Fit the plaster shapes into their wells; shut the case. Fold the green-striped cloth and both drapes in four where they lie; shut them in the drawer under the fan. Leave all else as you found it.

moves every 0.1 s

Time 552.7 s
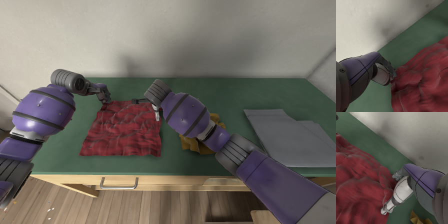C549 R490615352500600501501499600095t515491624i521601626m504602625r488603622e549582281 L426610361500600500499500400000t515447619i524447624m505442625r487447622e407577265 E500549

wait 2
Rt500501500i500503499m501500500
R500505500t500502500i500501499r500497500
R500505501t500510502i500498500m500497500r500495500
R500504502t500522503i500492502m500493501r500495500
R500504502t501534502i500485503m500490501r500496500
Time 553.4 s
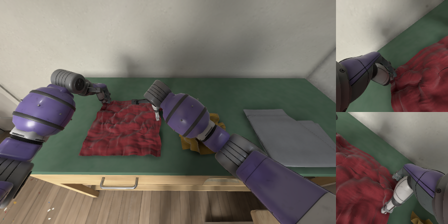C549 R490615352500600501501499600089t515496625i521599626m503600625r488598622e549582281 L426610361500600500499500400000t515447619i524447624m505442625r487447622e407577266 E500549

Rt501536500i500484503m501489501
R501505501t502531498i500486502r500498500
R502506502t502524497i500488500m500494500r500497500
R501506503t502521495i500488499m500491499r500495500
R501505502t501509497i500491499m500493499
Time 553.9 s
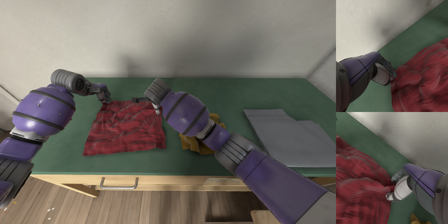C549 R490614353500600501500499600039t516532624i521586628m504586626r488594622e548581282 L426610360500600500499500400000t515447619i524447624m505442625r487447622e407577265 E500549

R501505500t499493500i500491498r500493500
R501504500t498475502i500500498m500503500r500496500
R501504501t498475502i500499498r500495500
Rt499481501i500500499r500498500
R501504501i500497499m500499500r500496500
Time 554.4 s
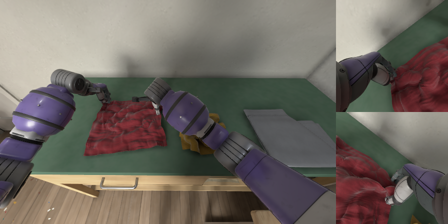C549 R490615354500600501500499600052t515518624i521584626m504585625r488586622e548581282 L426610360500600500499500400000t515447619i524447624m505442625r487447622e407577265 E500549

Rt500485500i500500499m500500501r500499500
R501504501t500487500i500498500m500498501r500497500
Rt500487499
R501504501r500499500
R501504501t500503500i500498500m500498500r500497500
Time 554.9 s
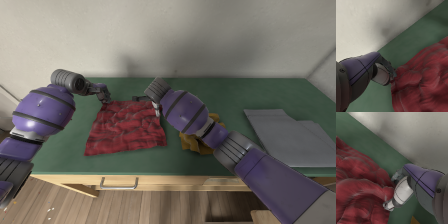C549 R490615355500600501500499600064t515503624i521582625m504582625r488583622e548581282 L426610360500600500499500400000t515447619i524447624m505442625r487447622e407577266 E500549

R501504502t500507500i500497500m500498500
R501504502t500503500i500499500m500500501r500495500
R501504502t500515500i500492500m500496500r500494500
R501505502t501527497i499485498m500492499r500494500
R501505502t502536493i499480496m500490498r500495500
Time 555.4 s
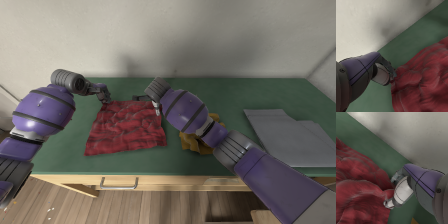C549 R490615356500600501500499600050t515512624i521576625m504577625r488576622e547580283 L426610361500600500499500400000t515447619i524447624m505442625r487447622e407577266 E500549

R501505502t503534493i499481496m500489498r500495500
R501504503t503528492i500486497m500489498r500492500
R501502502t501511497i500491499m500489500r500490500
R501503501t499499502i500496501r500490500
R501504501501500500500t499496503i500498501m500497501r500494500
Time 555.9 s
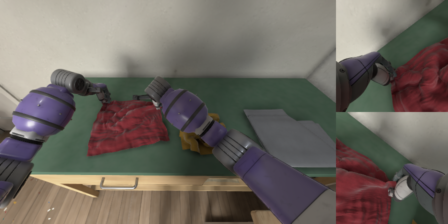C549 R490615357500600501500499600002t517543619i520557623m504563623r488565622e547580283 L426610360500600500499500400000t515447619i524447624m505442625r487447622e407577265 E500549

R501505501t499492504i500503501m500501501r500499500
R501505501t498487504i501509502m500505502r500505500
R501505502m500503502r500503500
R501505502500501500500t498488504i501510503m500504503r500502500
Ri501509503m500504503r500499500
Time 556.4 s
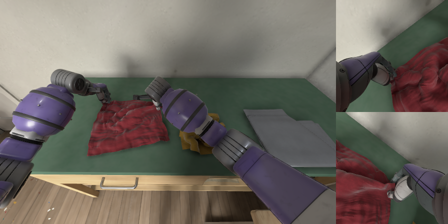C549 R490615358500600502501498600011t516536622i521561624m504562624r488566622e547580283 L426610361500600500499500400000t515447619i524447624m505442625r487447622e407577266 E500549

R501505501t499497501i500504501m500502501r500495500
R501506501t500507498i500496499m500499499r500494500
R501506502t501517494i499490497m500495498
R501505502500500500500t503526489i499485495m500493498
R501504503
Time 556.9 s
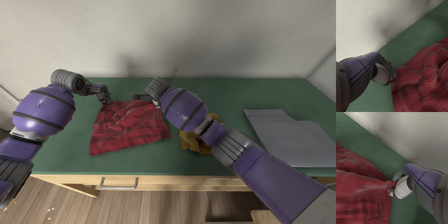C549 R490615359499600503501497600000t516544620i520559623m504560623r488560622e546579283 L426610360500600500499500400000t515447619i524447624m505442625r487447622e407577265 E500549

R502504501500500499500t503518491i500487495m500495498r500498500
R502504502501500499500m500495498
R502505503t503518491i500486495m500494498r500498500
Rt502519491
Rr500499500
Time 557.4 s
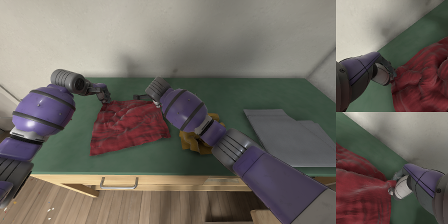C549 R490615360500600504501496600000t517544620i522558624m504559624r488558622e546579284 L426609361500600500499500400000t515447619i524447624m505442625r487447622e407577266 E500549

Ri498486495m500493498r500498500
R501505501t502520491
Rt503520490i498485494
Rt503522489m501494497r500499500
Ri500484494r500499500
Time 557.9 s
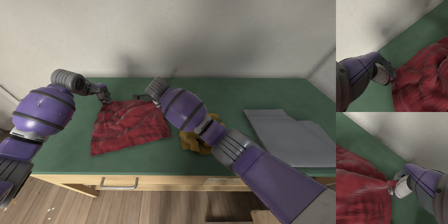C549 R490615360500600504500496600000t515544621i520558624m504556623r488555622e546579284 L426610361500600500499500400000t515447619i524447624m505442625r487447622e407577266 E500549

hold
Rm500494498
Rr500499500
hold
Rt503523489
hold
Rt502519491i499486495m501495498
R501506499t500507497i499492498m501498499r500502500
R501506498t499491502i499502500m500505501r500508500
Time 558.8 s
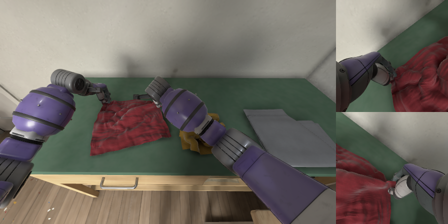C549 R490615360500600504501496600000t516544622i522558625m504556624r488554622e546579284 L426610361500600500499500400000t515447619i524447624m505442625r487447622e407577266 E500549

R501506497t499489503i499503501m500504501r500505500
R502506496t499484503i500506501m500508501r500508500
R502506496498500500500t499486502i500506501m500507501r500503500
R502507496t499482502i500509501m500509501r500506500
R502506496t499483502m499507501r500503500
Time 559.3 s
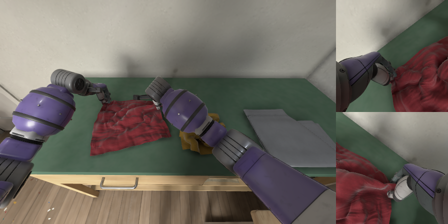C549 R490615359499600504501496600013t515535623i521562625m504564625r488563622e547580283 L426610361500600500499500400000t515447619i524447624m505442625r487447622e407577266 E500549

R502506496498500499500t499480502i500511501m499509501r500505500
R501506497t499482502r500502500
R501505497t499478501i500512500m500510500r500506500
R501505496t500481501i500508500m500506500r500503500
Rt500478500i500510499m500509500r500507500
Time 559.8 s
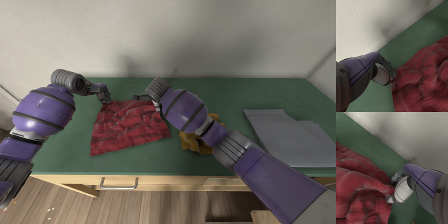C549 R490615358500600503500497600039t515522623i521576625m504575625r488570622e547580283 L426610360500600500499500400000t515447619i524447624m505442625r487447622e407577265 E500549

R501505496498500500500t500480500i500502500m500502500
R501505495t500479500r500506500
R501506495t500493501r500501500
Rt501517499i500493499m501495499r500499500
R501506496t502532495i500487498m501491498
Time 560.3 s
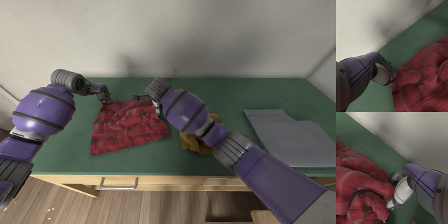C549 R490615357499600501500499600054t515509624i521577625m504579625r488575622e547580283 L426610360500600500499500400000t515447619i524447624m505442625r487447622e407577265 E500549

R501505496t502534494i500487498
Rt502523496i500494499r500498500
R501505499499501499500t501505499i499500500m500500501r500500499
R501505496t499491503i500503501m500502501
R501506496t499481505i500509502m500506502r500505500
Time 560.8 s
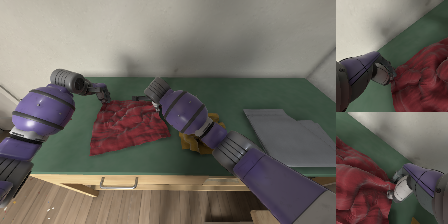C549 R490615355500600501501499600021t516535621i521569624m504573624r488574621e547581282 L426610360500600500499500400000t515447619i524447624m505442625r487447622e407577265 E500549

R502506496499500500500t499481504i500510502m500507502r500506500
R502507497t499485502m500505501r500504500
R502507497t499484501i500511501m500507501r500503500
R501508497t499484501m500505501r500501500
R502508497t499484501i501512501m500506501r500501500
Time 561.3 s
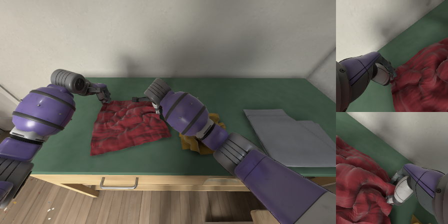C549 R490615354499600501501499600041t515520624i521575625m504578625r488580621e548582282 L426610361500600500499500400000t515447619i524447624m505442625r487447622e407577266 E500549

R502508497t500484500i501512500m500506501r500501500
R502508497t500483500i501512500m500508501r500502500
R501508497t500482499i500513499m499508500r500503500
R501508497t500484499m499509500r500503500
R501508496t500481499i500510499m499512501r500506500
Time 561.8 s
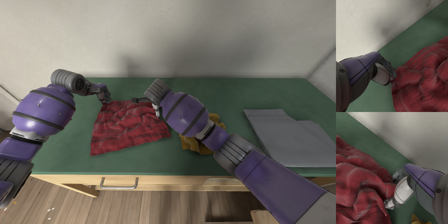C549 R490615353500600501501499600062t515510624i521590625m504583625r488583621e548582281 L426610360500600500499500400000t515447619i524447624m505442625r487447622e407577265 E500549

R502508495t500480499i500502501m500513501
R502508495t501479498i500501501m500517501r500509500
R502507496t501481497i500500501m500517500
Rt501488497i500502500m500522499r500509500
R502506499t500500501i500506500m500521499
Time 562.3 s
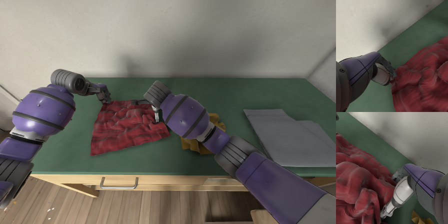C549 R490615351500600502501498600096t516483621i521596625m504594624r488593622e548583280 L426610361500600500499500400000t515447619i524447624m505442625r487447622e407577266 E500549

R502505498t499507503i500507500m501524498r500509500
R502505498t499508503i500509499r500505500
R502506499t500503501i500511497m500504500r500508500
R501507499t500499500i500512495m500493502r500506500
R501506499i500510496m500491503
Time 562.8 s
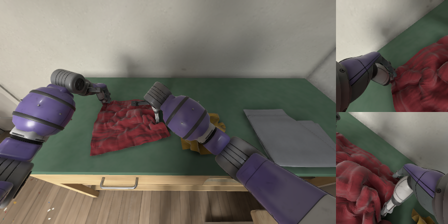C549 R490615350499600501501499600096t515488623i521604625m504614623r488605622e549584280 L426610361500600500499500400000t515447619i524447624m505442625r487447622e407577266 E500549

R501505499i500508496m500492502
Rm500491502
Ri500505498m500490502
Ri500499500m500489502
Ri500498501m500488503
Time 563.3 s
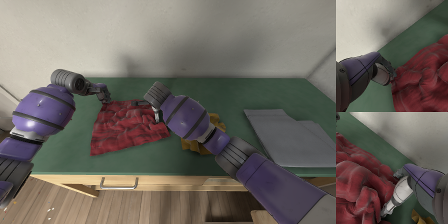C549 R490615350500600501501499600096t515487623i521610623m504612624r488607622e549584280 L426610360500600500499500400000t515447619i524447624m505442625r487447622e407577265 E500549

R501504498t499502500i500494502m500484502r500498500
R501503499t499503501m500483503
R500501500497500499500t499504501i500496501m499482502r500497500
R499499502t500504502m499484502
R499498503497500500500t500504501i500498501m500489501r500499500
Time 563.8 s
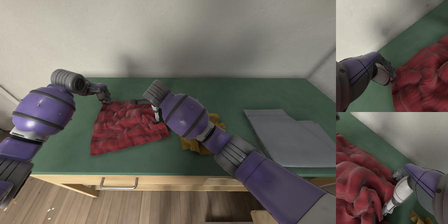C549 R490615351501600500501500600096t515491624i521603625m503600626r488604622e548583280 L426610360500600500499500400000t515447619i524447624m505442625r487447622e407577265 E500549

R499498505497500500500t500502501m500496500r500498500
R499498508t500501500i500498500r500499500
R499499509498500500500t500501500i500497500m500504499r500497500
R499501508m500504500r500498500
R499503506499500501500
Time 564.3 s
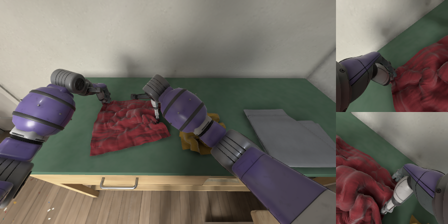C549 R489614354501600496501504600090t515493624i521599625m504598625r488601622e545580283 L426610360500600500499500400000t515447619i524447624m505442625r487447622e407577265 E500549

R500504503498500500500m500499500
R500505501t500503501i500498501m501500500r500495500
R500505502499500500500t500511502i500494501m501498500r500493500
R501505502t501521502i500488501m501495500
R501504502t501532500i500482501m501493500
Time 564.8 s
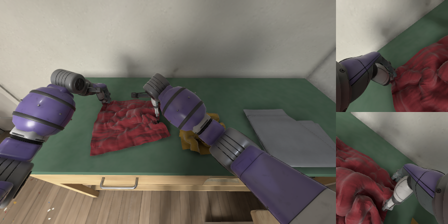C549 R489614356500600496501504600076t515503626i521595626m504594625r488594622e545579284 L426610361500600500499500400000t515447619i524447624m505442625r487447622e407577266 E500549

R500504502t501530497i500482500m500492500r500497500
R500504502t501522496i499481500m500492500r500496500
R500505501t501520492i500472496m500481498r500492500
R500505501t500505497i500481498m500485499r500488500
R501505501t500498499i500487498m500491500r500491500
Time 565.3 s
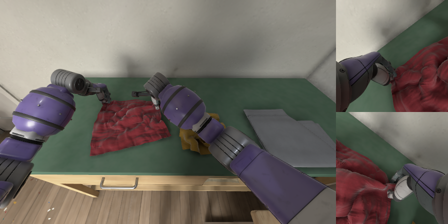C549 R489615358500600496501504600019t517540620i521572625m504574624r488586622e544578284 L426610360500600500499500400000t515447619i524447624m505442625r487447622e407577265 E500549

R501503502t499489503i500500501m500501501r500494500
R501503502t499480504i500507501m500505502
R501503502t499481503i500510501m500507501r499500500
R501503503498500500500m500504501r500499500
R501504504t500496500i500510501m500505501r500498500
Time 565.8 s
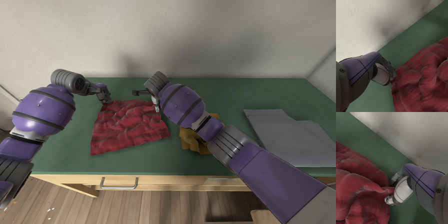C549 R489615359500600495500505600043t515517624i521573625m504576625r487580622e543577285 L426609361500600500499500400000t515447619i524447624m505442625r487447622e407577266 E500549

R501504504t500498500i500510501m500504501r500499500
R501504504t500501500i501508501m500503501r500497500
R501504504i501509501r500498500
R501504504e500494505
R501504503e503494505
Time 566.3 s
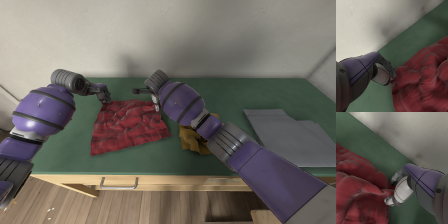C549 R489615361500600494500506600044t515517624i521575625m504577625r488577622e543576286 L426610361500600500499500400000t515447619i524447624m505442625r487447622e407577266 E500549

R501505502502500499500i500509501e506498502
R501505500503500499500e507503499
R501505500503501500500e505504498
R501505500502501500500m500501501
hold
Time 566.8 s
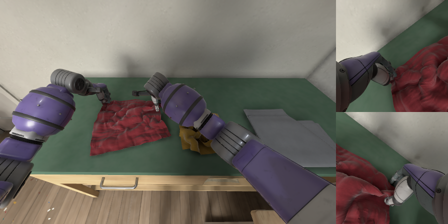C549 R489615361500600500501500600045t515517624i521577626m504577625r488577622e545576286 L426609360500600500499500400000t515447619i524447624m505442625r487447622e407577266 E500549

hold
Ri500506500m500502501r500501500
R502503500
R502502500
R501500499t500499500i500501500m500502500
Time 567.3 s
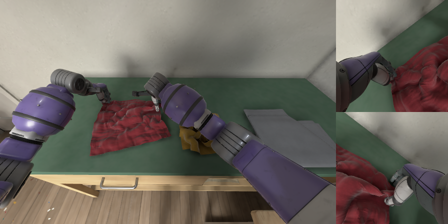C549 R489614361500600500501500600049t515517624i521584626m504577626r488578622e546576286 L426609360500600500499500400000t515447619i524447624m505442625r487447622e407577265 E500549

R501497498i500495500
R501495497i500494500m499501500
R500494497i500495500m500499500
R500495498
R500496499
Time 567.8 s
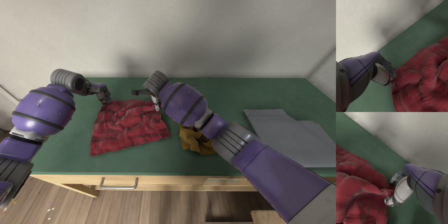C549 R490612359500600499501501600047t515516624i521578626m504578626r488578622e546576286 L426609360500600500499500400000t515447619i524447624m505442625r487447622e407577265 E500549

hold
hold
hold
R499500499t500503499i500497499m500498499r500499500
R498500498501500500500t500508499i500494499m500497499r500497500
R498501497t500501500i500499500m500499500
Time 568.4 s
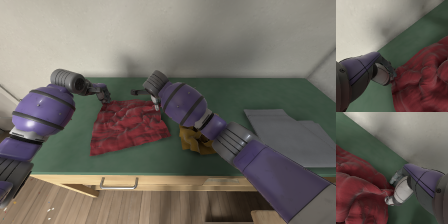C549 R489612359500600500501500600040t515520624i521574625m504576625r488576622e546576286 L426609360500600500499500400000t515447619i524447624m505442625r487447622e407577265 E500549

R499501497t500509499i500495499m500497499r500495500
R499501497t500500501i500499500m500498500r500498500
R500501498t500503500i500495500m500495500r500495500
R500501498t500501501
Rt500504500i500496500m500496500r500495500
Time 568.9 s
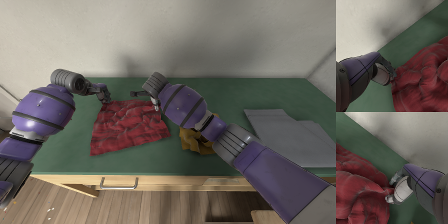C549 R489612358500600500501500600032t515524624i521570625m504571625r488570622e546577285 L426609360500600500499500400000t515447619i524447624m505442625r487447622e407577265 E500549

R500500499i500496500m500495500r500496500
R500500499t500504500i500496500r500495500
Rt500504500i500496500m500496500
Rt500503499i500499500m500499500
Rt501513496i500493498m500496499r500496500
